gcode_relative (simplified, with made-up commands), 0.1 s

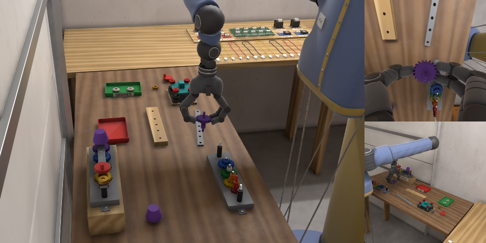R 551 -13 131, 3 1 -100, -100 6 -2, 46, tips 0 -36 161, 15 31 160, -15 32 160. Base. Camera 883 1310 915, -17 -85 -50, -98 18 2

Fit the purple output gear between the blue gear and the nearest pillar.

G91 G1 X-9.6 Y21.5 Z2.8 A-0.2 B0.0 C-0.9 S30.9
